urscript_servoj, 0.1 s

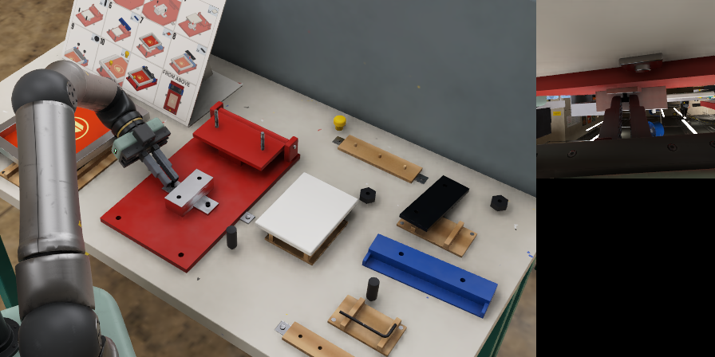R joints -79 61 -13 75 -28 98 -34, 316 407 35, 32 -85 -42, 94 35 -1, 9. Torso joints 498. Base. Camera 77 -659 1121, 28 65 -71, 92 -39 0
servoj([-1.3743, 1.0624, -0.2283, 1.3008, -0.4888, 1.7065, -0.5964])
rq_move(235)
set_torso([0.498])
set_base([0.000, 0.000, 0.0000])

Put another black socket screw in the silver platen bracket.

servoj([-1.3784, 1.0621, -0.2262, 1.2978, -0.4892, 1.7014, -0.5933])
rq_move(237)
set_base([0.000, 0.000, 0.0003])
